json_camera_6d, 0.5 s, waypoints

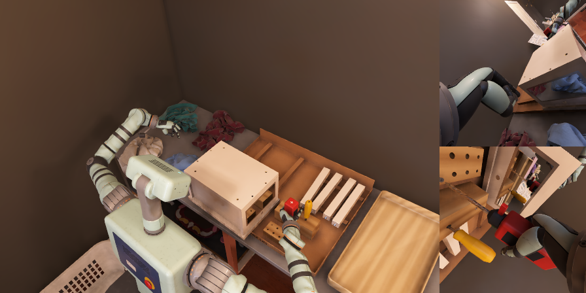R 307 250 1393, 69 -34 64, -72 -43 55, 13, tips 11 20 106, 19 50 100, 4 40 97. L -197 -47 1631, 55 64 54, -83 33 45, 0, tips 18 -37 67, 15 -40 104, 5 -37 62. Base. Camera 1373, -9 -72 -69
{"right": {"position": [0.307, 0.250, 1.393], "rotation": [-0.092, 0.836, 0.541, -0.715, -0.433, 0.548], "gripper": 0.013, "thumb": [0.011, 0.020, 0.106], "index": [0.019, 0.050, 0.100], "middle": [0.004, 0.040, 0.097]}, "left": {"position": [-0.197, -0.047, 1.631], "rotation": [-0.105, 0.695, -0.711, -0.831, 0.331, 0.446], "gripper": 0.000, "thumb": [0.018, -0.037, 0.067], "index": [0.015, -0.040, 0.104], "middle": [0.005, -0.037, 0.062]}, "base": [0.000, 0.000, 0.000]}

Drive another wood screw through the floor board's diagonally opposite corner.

{"right": {"position": [0.307, 0.257, 1.398], "rotation": [-0.091, 0.838, 0.538, -0.721, -0.428, 0.545], "gripper": 0.000, "thumb": [0.012, 0.042, 0.102], "index": [0.016, 0.029, 0.089], "middle": [0.004, 0.027, 0.088]}, "left": {"position": [-0.197, -0.047, 1.631], "rotation": [-0.107, 0.696, -0.710, -0.831, 0.329, 0.447], "gripper": 0.000, "thumb": [0.018, -0.037, 0.067], "index": [0.015, -0.039, 0.105], "middle": [0.005, -0.037, 0.063]}, "base": [0.000, 0.000, -0.001]}
